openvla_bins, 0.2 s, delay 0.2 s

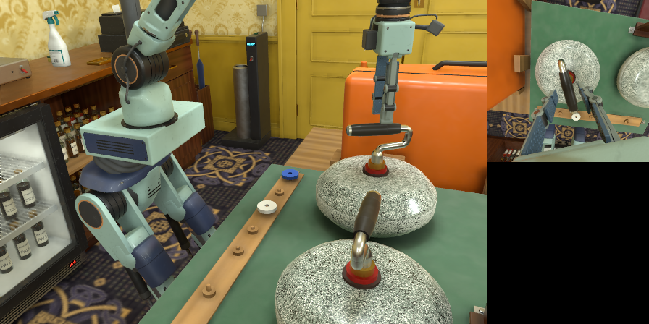R 297 -113 872, 5 90 44, -2 44 -90, 48. Base. Camera 1325, -6 -90 -44

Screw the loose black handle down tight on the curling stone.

128 137 132 128 130 129 89 128 128 128
